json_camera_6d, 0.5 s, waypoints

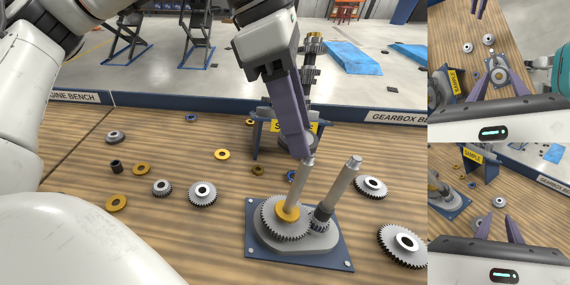R 472 108 351, -25 8 97, 94 -22 26, 37. L 127 -12 304, 42 78 46, -35 60 -72, 56. Base. Head 40 40. Camera 455, 0 -76 -65
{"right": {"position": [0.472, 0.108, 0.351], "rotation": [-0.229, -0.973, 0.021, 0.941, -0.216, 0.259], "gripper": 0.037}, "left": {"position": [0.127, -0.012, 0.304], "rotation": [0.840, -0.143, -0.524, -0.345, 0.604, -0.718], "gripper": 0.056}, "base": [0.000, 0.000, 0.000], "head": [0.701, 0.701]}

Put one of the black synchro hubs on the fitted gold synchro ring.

{"right": {"position": [0.472, 0.108, 0.350], "rotation": [-0.229, -0.973, 0.020, 0.941, -0.216, 0.260], "gripper": 0.037}, "left": {"position": [0.152, -0.006, 0.298], "rotation": [0.822, -0.126, -0.556, -0.385, 0.596, -0.704], "gripper": 0.046}, "base": [0.000, 0.000, 0.000], "head": [0.701, 0.701]}
